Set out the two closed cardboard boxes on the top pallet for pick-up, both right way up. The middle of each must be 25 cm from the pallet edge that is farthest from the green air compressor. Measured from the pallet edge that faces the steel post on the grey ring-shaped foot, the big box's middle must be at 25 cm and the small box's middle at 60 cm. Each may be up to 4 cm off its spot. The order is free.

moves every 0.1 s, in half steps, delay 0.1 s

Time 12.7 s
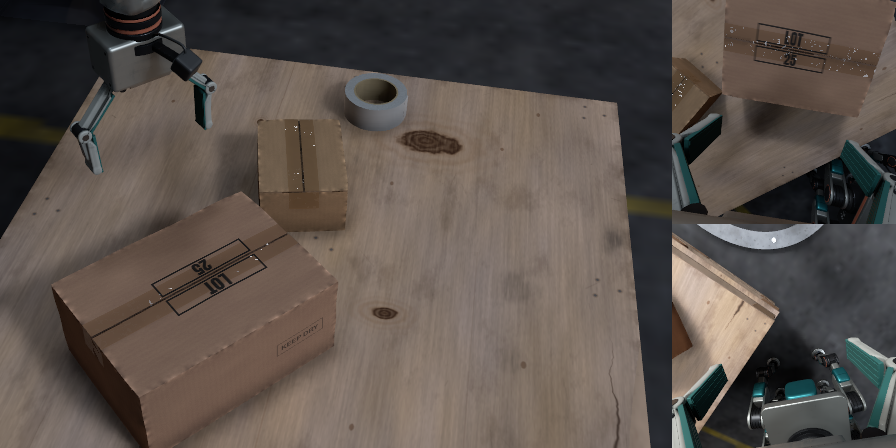C545 R356681386501600500421501438144e286616339 L448687471500600500421500439144e432629553

hold
L510506496500496500500
L522514488500492500500
L548528476500484500500
L573540464500474500500
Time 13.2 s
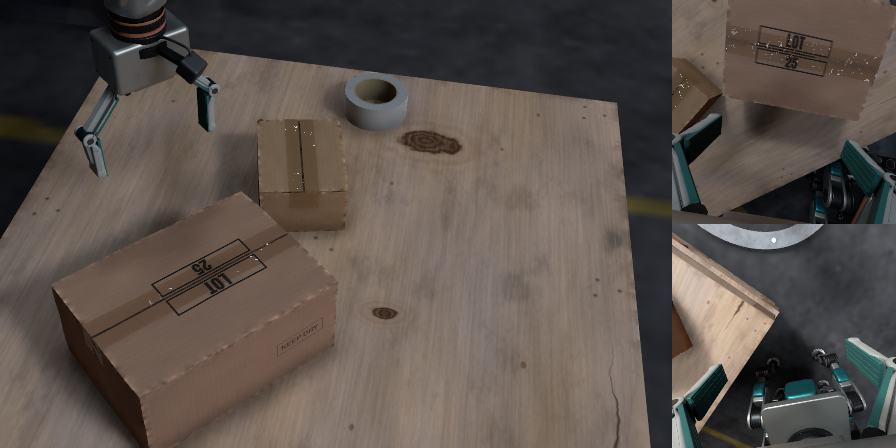C545 R356681386501600500421501438144e286616339 L449688470500600500422500437144e433631553

L594552454500468500500
L605558448500464500500
L609562446501462499500
L612564446500460497500
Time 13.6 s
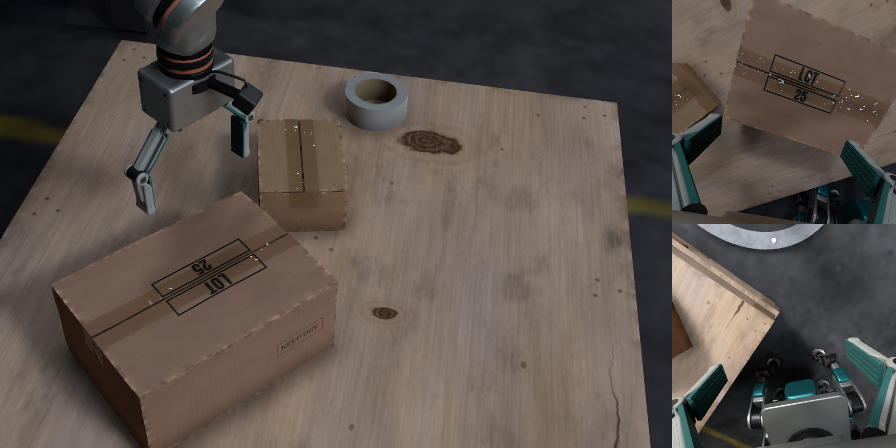C545 R356681386501600500421501438144e286616339 L465696463499600500434499424144e436644543

L613564445500460497500
L613564445500460497500
L612562446501462496500
L609560446500462494500
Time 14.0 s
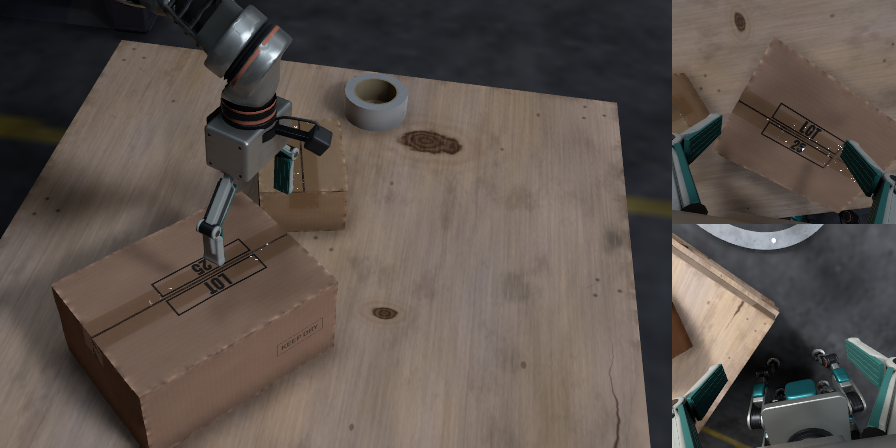C545 R356681386501600500421501438144e286616339 L480705455498600500450499413144e439655526

L596554454500466494500e500532390
L577544463500472494500
L550530476
hold
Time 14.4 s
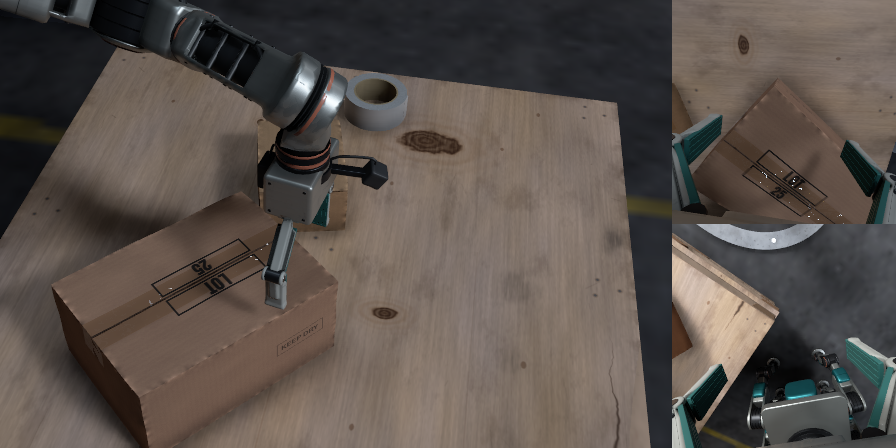C545 R356681386501600500421501438144e286616339 L496714448498600500468499405144e439661508

L513506495500496497500
L507502498500498497500
hold
L500500500
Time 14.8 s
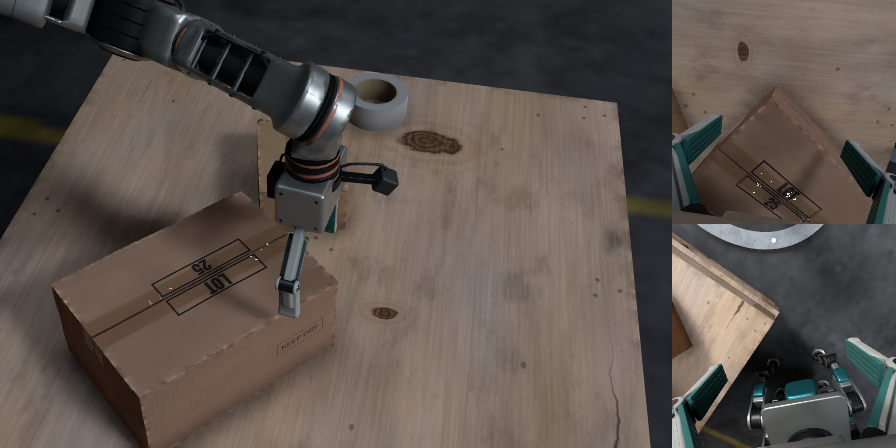C545 R356681386501600500421501438144e286616339 L500716446500600500472500404144e439661504

hold
hold
L501520499
L503544497
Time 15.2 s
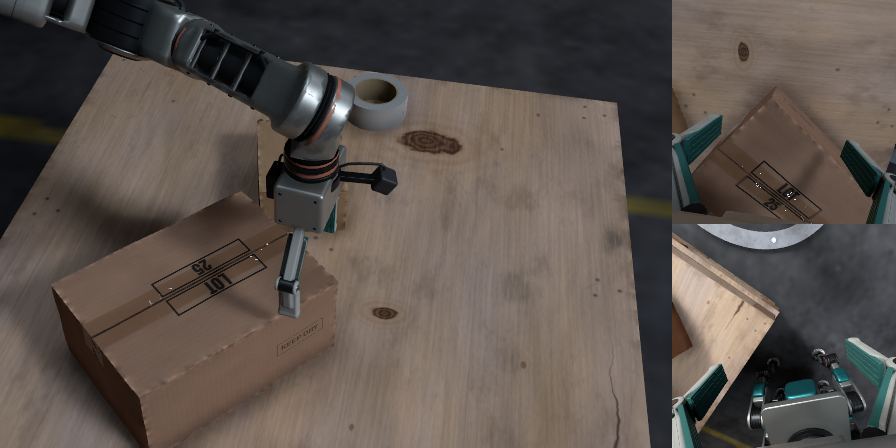C545 R356681386501600500421501438144e286616339 L500716446500600500472500404144e439661504

L501574496
L498590496
L490582496
L479564499
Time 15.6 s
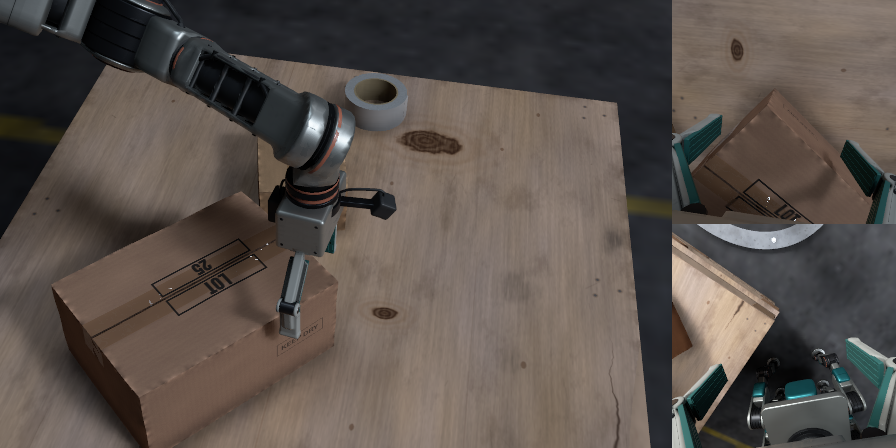C545 R356681386501600500421501438144e286616339 L500727446500600500472500404144e438664502

L467538499
L458518504
L446506501
L434502500
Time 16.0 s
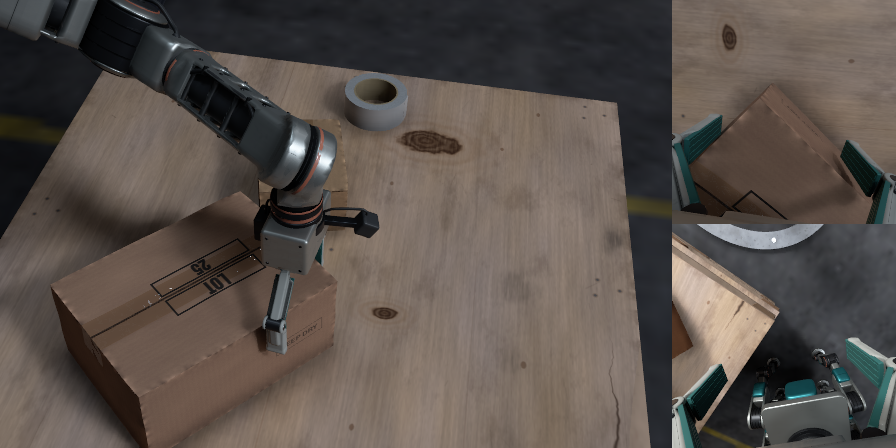C545 R356681386501600500421501438144e286616339 L495734446501600500472500404144e436668505

L416502498
L404502497
L395502497
L394502498
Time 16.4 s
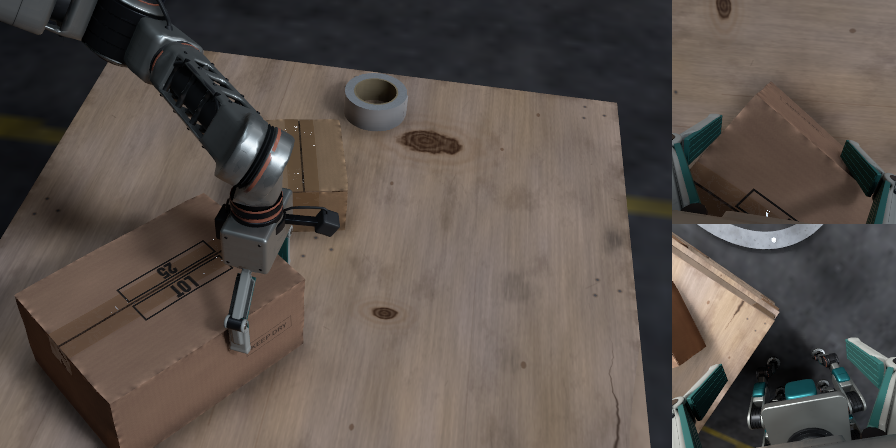C545 R356681386501600500421501438144e286616339 L482734445501600500472501404144e434670514

L405502498
L421502499
L448502500
hold
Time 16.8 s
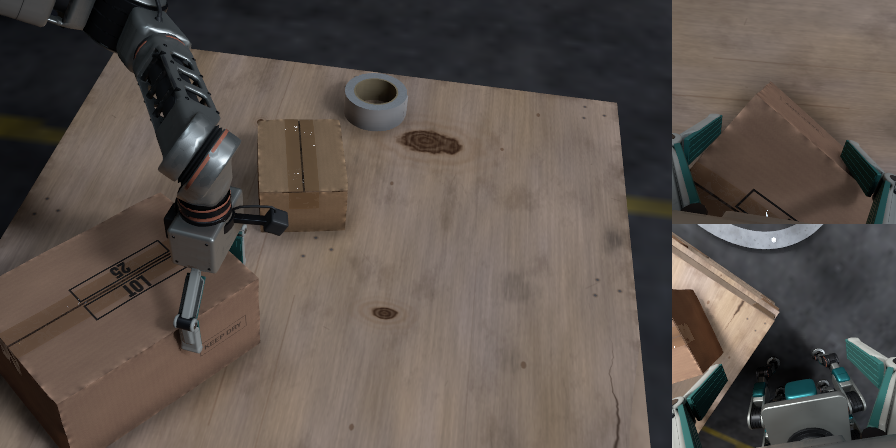C545 R356681386501600500421501438144e286616339 L467734445501600500472500404144e433671522

L489500500
hold
hold
L499500499
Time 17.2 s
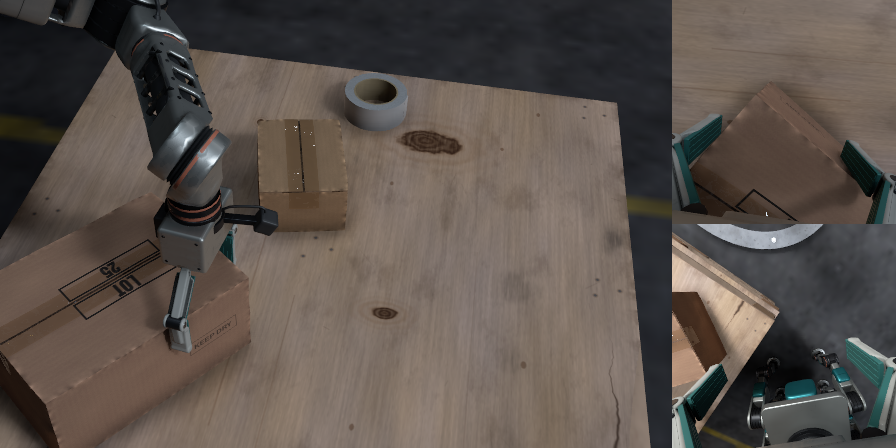C545 R356681386501600500421501438144e286616339 L465734445500600500472500404144e433670523

hold
L507494498
L520486497
L528462496
L530430498
L529408511500502500500
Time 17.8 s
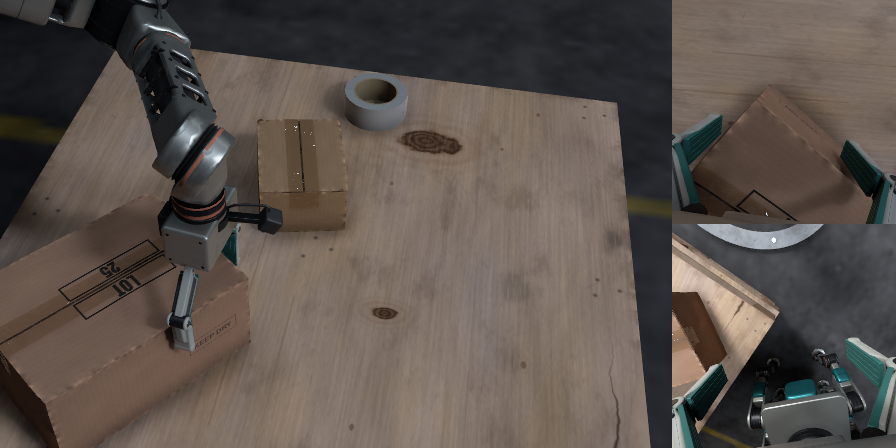C545 R356681386501600500421501438144e286616339 L467732445500600500472500404144e434670522

L532398530500506500500
L541418561500510500500e512450542
L552450591500516500500e500460564
L559482612500518500500
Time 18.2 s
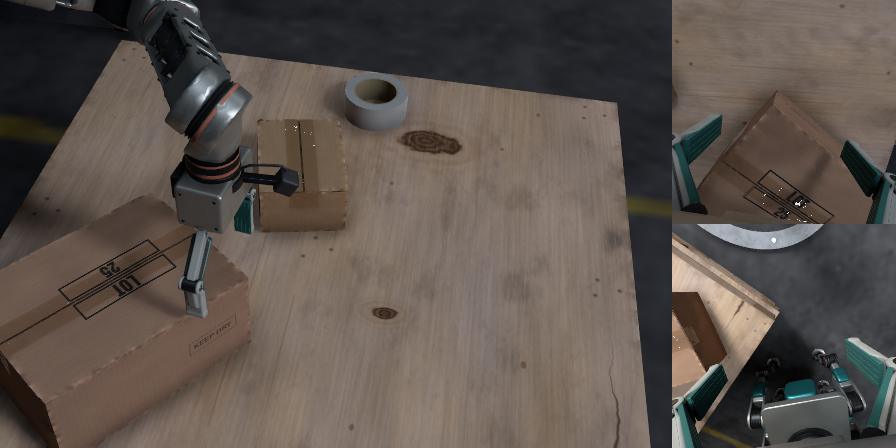C545 R356681386501600500421501438144e286616339 L472717449500600500470500405144e437662525

L562500623501522501500
L564506627501522501500
L565510629500522500500
L565516629500522500500
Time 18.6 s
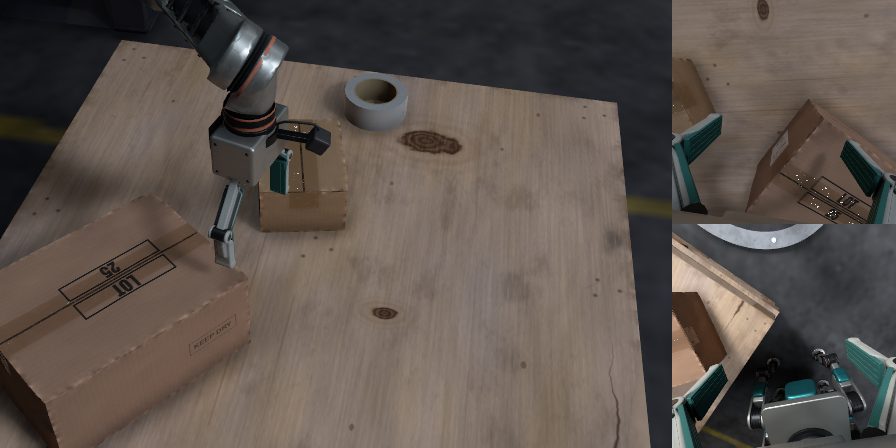C545 R356681386501600500421501438144e286616339 L480715464500600500461500408144e435656537

L567522627501522499500
L564530624501522499500e484476546
L562538623501520499500e485486536
L561544622501520499500e487494529
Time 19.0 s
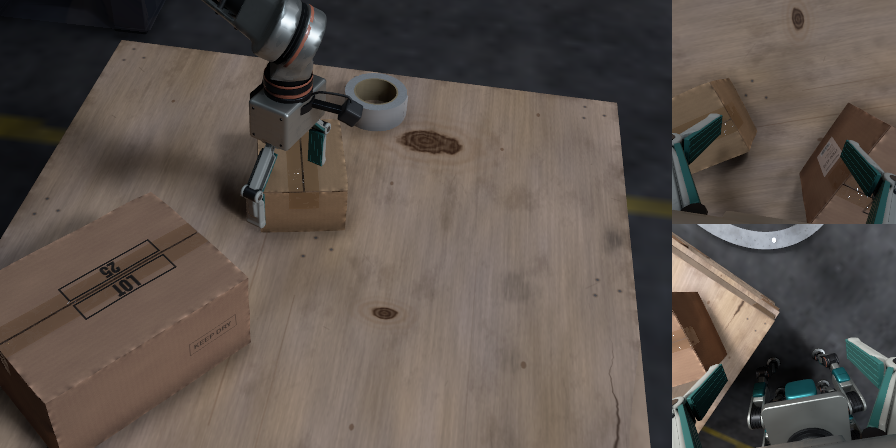C545 R356681386501600500421501438144e286616339 L491718485499600500449500414144e433650547

L561546619501520499500
L554542606501518499500
L545534587501516499500
L530524559
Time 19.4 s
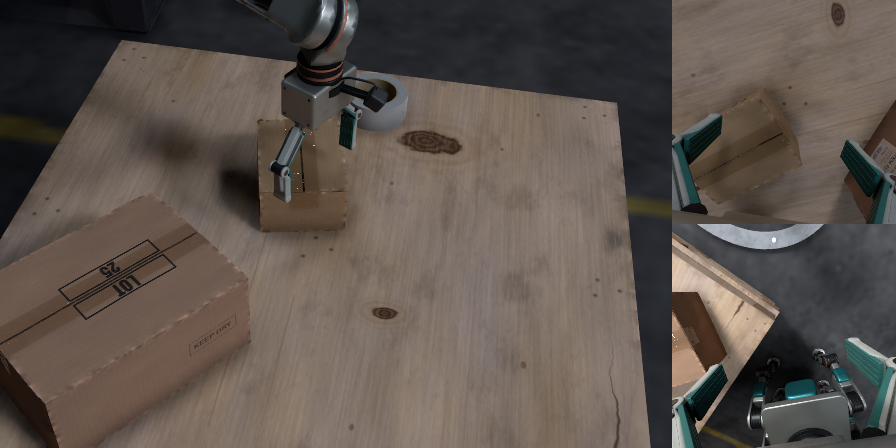C545 R356681386501600500421501438144e286616339 L502726506499600500439499421144e431650550

L516514532
hold
hold
hold
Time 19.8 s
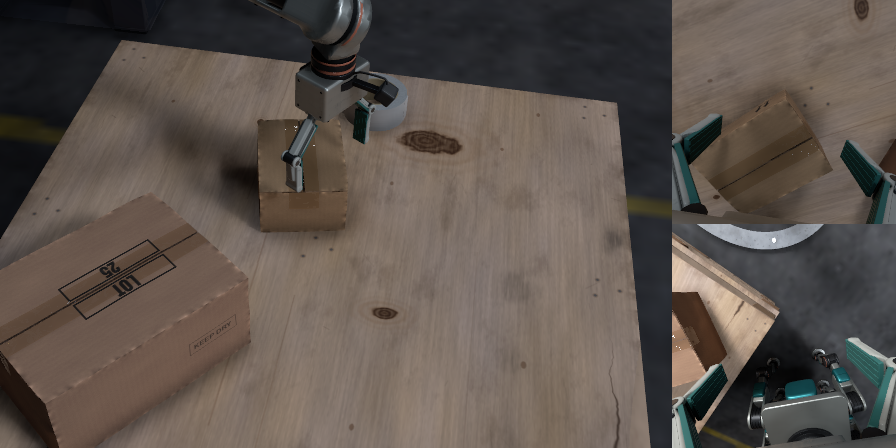C545 R356681386501600500421501438144e286616339 L505729514500600500436500423144e430651550

hold
L501518499
L501540499
L501570496
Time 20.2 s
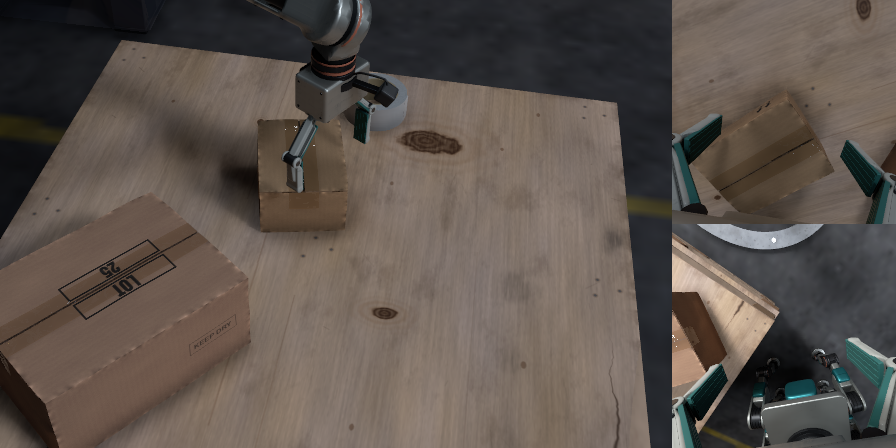C545 R356681386501600500421501438144e286616339 L506730514500600500436500423144e430651550

L500588497
L496584502
L489568509
L479542516
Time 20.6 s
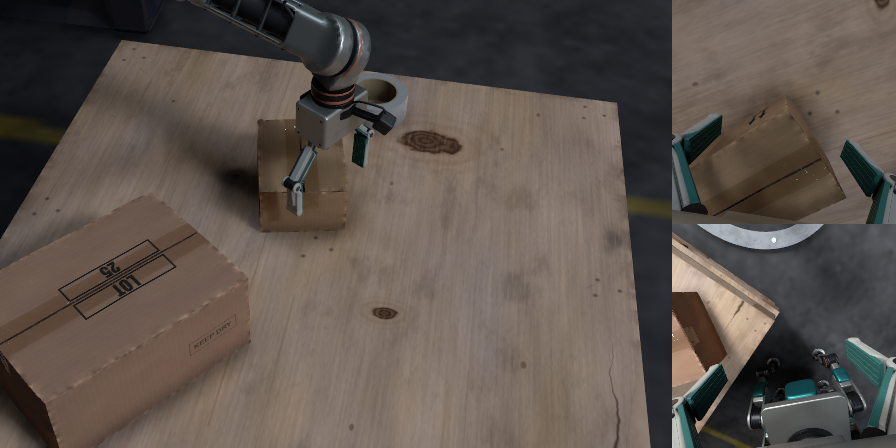C545 R356681386501600500421501438144e286616339 L506742514499600500436500423144e430659546

L469524521
L459508519
L449502515
L442500511e487438554
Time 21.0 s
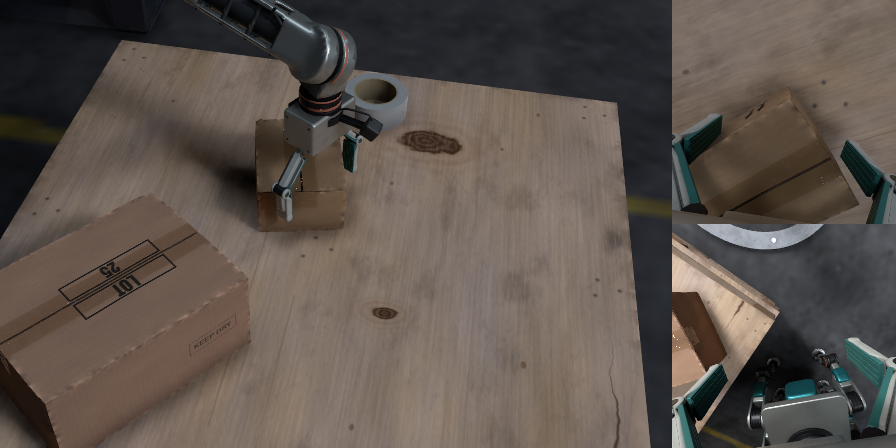C545 R356681386501600500421501438144e286616339 L501746517500600501436501423144e428659550

L438500507
L435500504e490436543
L431502503e477464544
L427502505e459500549
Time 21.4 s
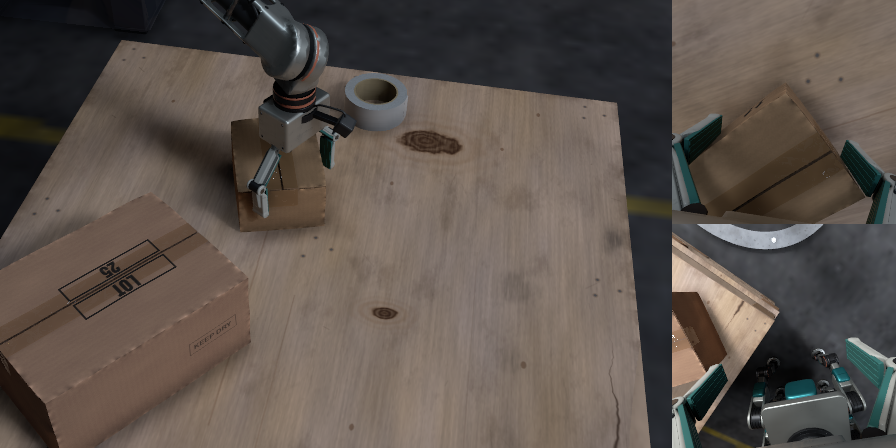C545 R356681386501600500421501438144e286616339 L491746518501600501436501423144e425649559

L421502508
L413500511499500501500
L406500515
L401500514
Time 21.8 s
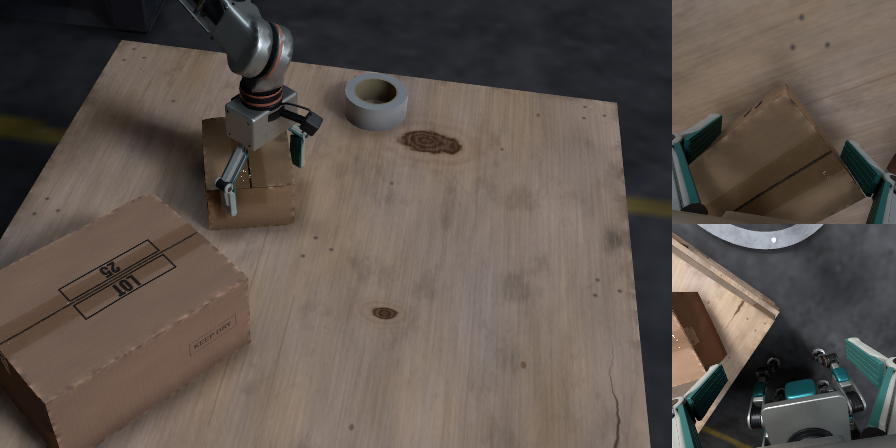C545 R356681386501600500421501438144e286616339 L478747519501600500435500424144e418649567

L401500514
L401498514
L406500512
L418500511
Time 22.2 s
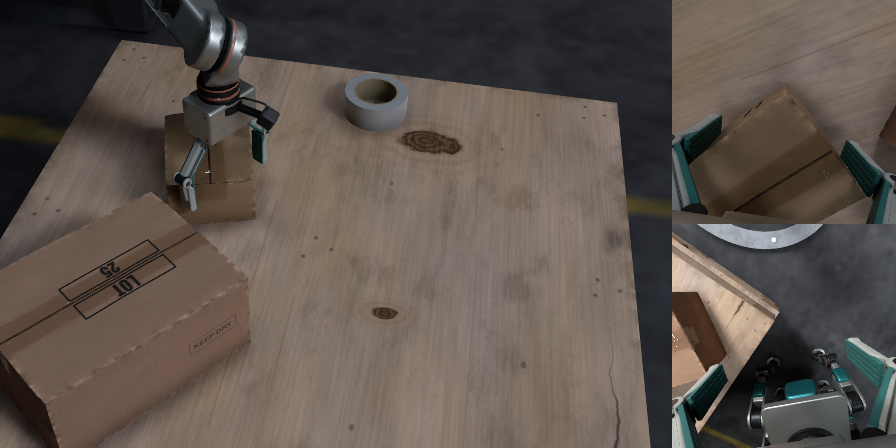C545 R356681386501600500421501438144e286616339 L464747520501600500435500424144e406654576

L436500506
L460500504
hold
hold
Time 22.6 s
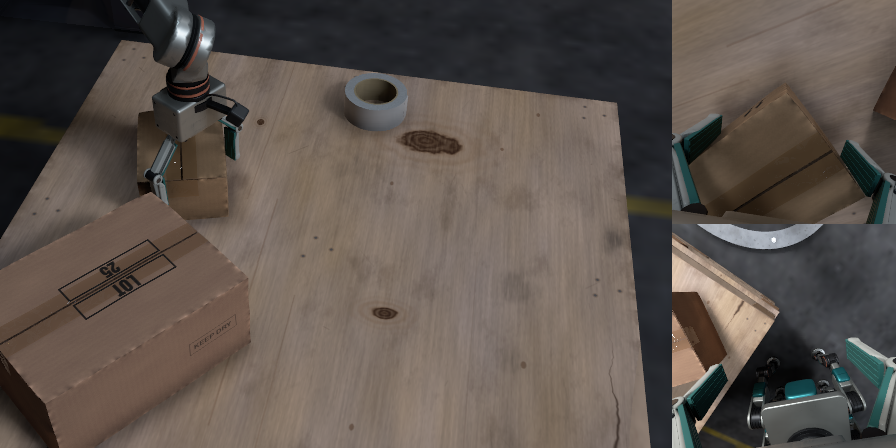C545 R356681386501600500421501438144e286616339 L453746522501600500435500424144e398655581

hold
hold
L508494491
L517484485
L521460481
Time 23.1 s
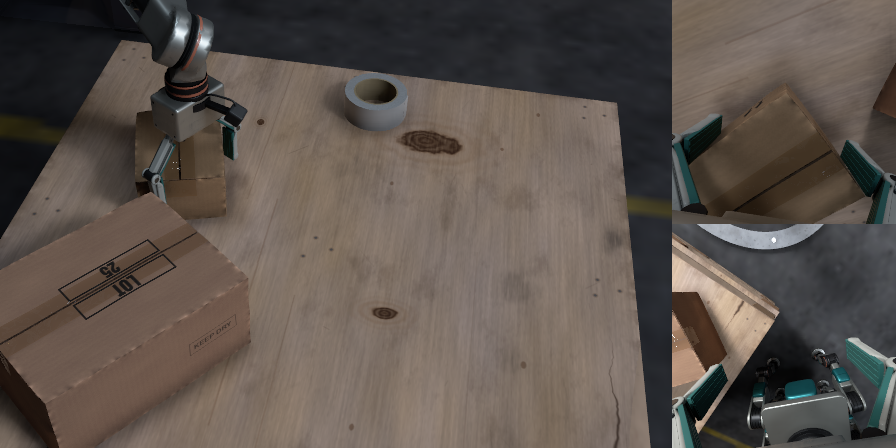C545 R356681386501600500421501438144e286616339 L452746522500600500435500424144e398655581

L518438484
L514412488
L510396493
L507388496
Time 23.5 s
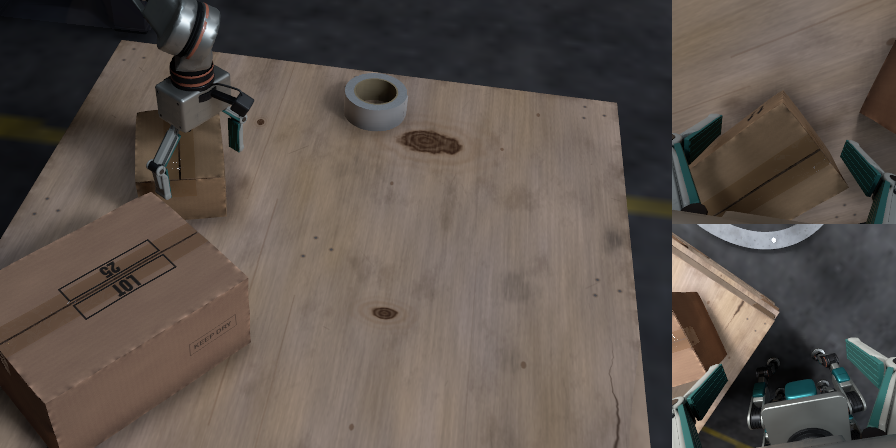C545 R356681386501600500421501438144e286616339 L455738519500600500435500424144e401651580

L503390497
L501408499
L501430499
L500458500
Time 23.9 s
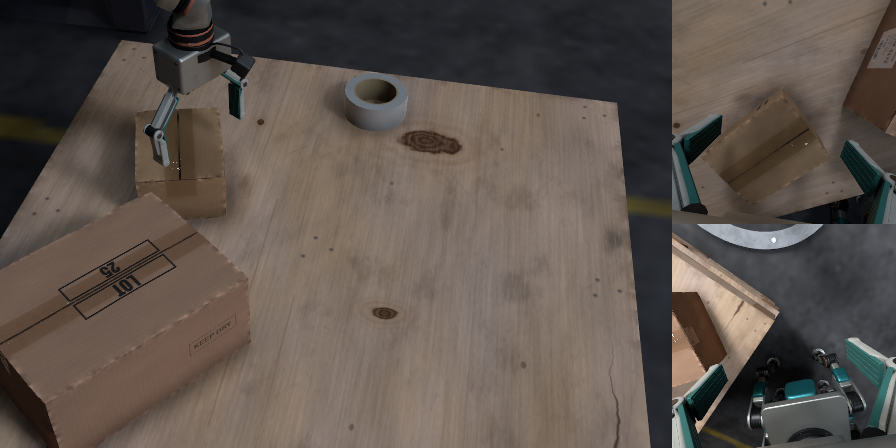C545 R356681386501600500421501438144e286616339 L456720518501600499435500424144e400647582

L500480500
hold
hold
hold
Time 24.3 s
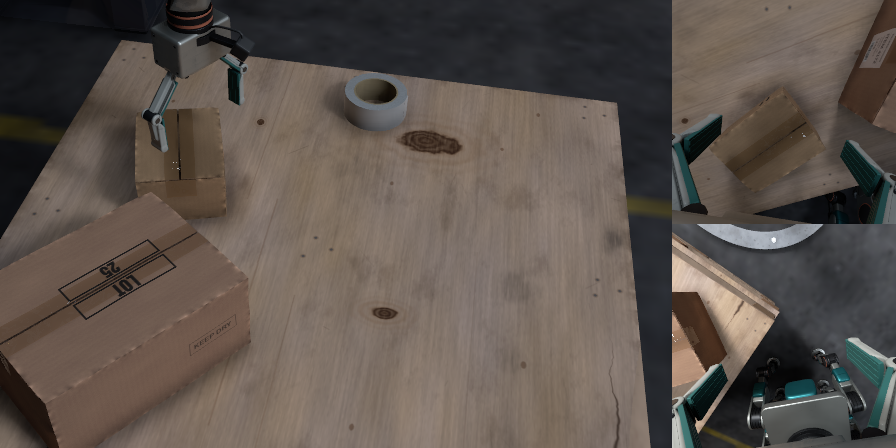C545 R356681386501600500421501438144e286616339 L456715518500600500435500424144e401645582

hold
hold
hold
hold
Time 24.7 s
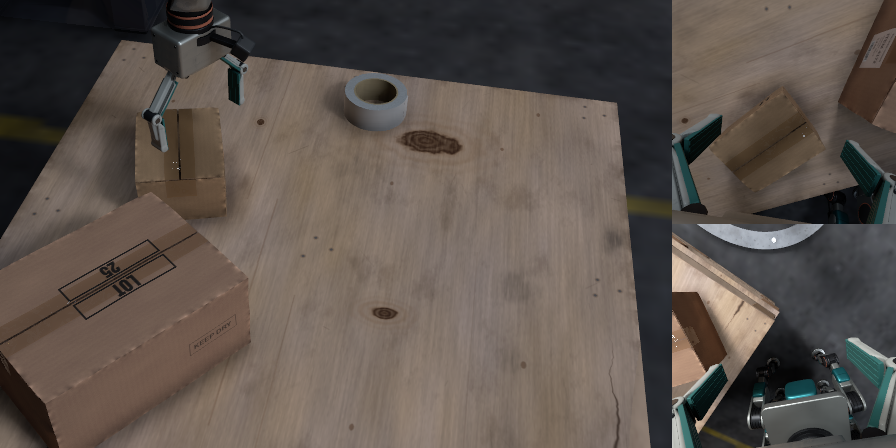C545 R356681386501600500421501438144e286616339 L456715518500600500435500424144e401645582

hold
hold
hold
hold
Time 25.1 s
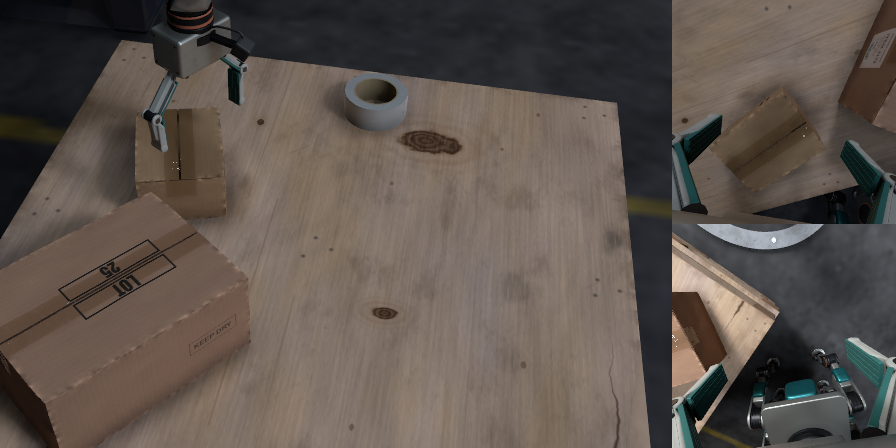C545 R356681386501600500421501438144e286616339 L456715518500600500435500424144e401645582

done
